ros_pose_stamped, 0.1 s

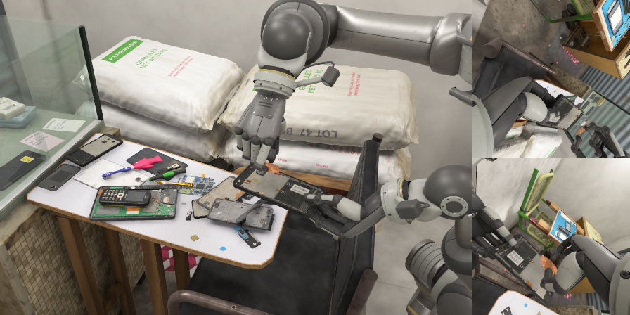R 663 -233 247, 1 1 -100, 79 61 1, 8, tips 14 24 90, 15 53 92, 5 36 58, -8 35 51, -18 34 46. L 625 -167 210, 54 -84 10, -19 -1 98, 0, tips 13 -33 104, 17 -47 106, 3 -45 105, -11 -42 102, -23 -41 92. Camera 958 218 644, -39 -72 -57, -88 47 0
right_pose: {position: {x: 0.6632, y: -0.2331, z: 0.2475}, orientation: {x: 0.441, y: 0.897, z: 0.007, w: 0.001}}
right_gripper: {position: 0.0084}
right_thumb: {thumb_x: 0.0142, thumb_y: 0.0239, thumb_z: 0.0901}
right_index: {index_x: 0.0146, index_y: 0.0534, index_z: 0.0920}
right_middle: {middle_x: 0.0052, middle_y: 0.0364, middle_z: 0.0577}
right_ring: {ring_x: -0.0081, ring_y: 0.0345, ring_z: 0.0512}
right_little: {little_x: -0.0181, little_y: 0.0337, little_z: 0.0463}
left_pose: {position: {x: 0.6246, y: -0.1675, z: 0.2098}, orientation: {x: 0.657, y: 0.135, z: 0.268, w: 0.691}}
left_gripper: {position: 0.0003}
left_thumb: {thumb_x: 0.0127, thumb_y: -0.0327, thumb_z: 0.1044}
left_index: {index_x: 0.0174, index_y: -0.0466, index_z: 0.1058}
left_middle: {middle_x: 0.0033, middle_y: -0.0447, middle_z: 0.1049}
left_ring: {ring_x: -0.0111, ring_y: -0.0417, ring_z: 0.1021}
left_little: {little_x: -0.0230, little_y: -0.0414, little_z: 0.0921}

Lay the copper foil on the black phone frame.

right_pose: {position: {x: 0.6599, y: -0.2268, z: 0.2352}, orientation: {x: 0.434, y: 0.901, z: 0.007, w: -0.003}}
right_gripper: {position: 0.0054}
right_thumb: {thumb_x: 0.0149, thumb_y: 0.0256, thumb_z: 0.0900}
right_index: {index_x: 0.0148, index_y: 0.0505, index_z: 0.0909}
right_middle: {middle_x: 0.0052, middle_y: 0.0365, middle_z: 0.0576}
right_ring: {ring_x: -0.0082, ring_y: 0.0347, ring_z: 0.0511}
right_little: {little_x: -0.0179, little_y: 0.0337, little_z: 0.0462}
left_pose: {position: {x: 0.6244, y: -0.1676, z: 0.2101}, orientation: {x: 0.657, y: 0.135, z: 0.269, w: 0.691}}
left_thumb: {thumb_x: 0.0136, thumb_y: -0.0518, thumb_z: 0.0963}
left_index: {index_x: 0.0166, index_y: -0.0329, index_z: 0.1000}
left_middle: {middle_x: 0.0036, middle_y: -0.0408, middle_z: 0.1029}
left_ring: {ring_x: -0.0103, ring_y: -0.0384, ring_z: 0.1006}
left_little: {little_x: -0.0230, little_y: -0.0420, little_z: 0.0921}
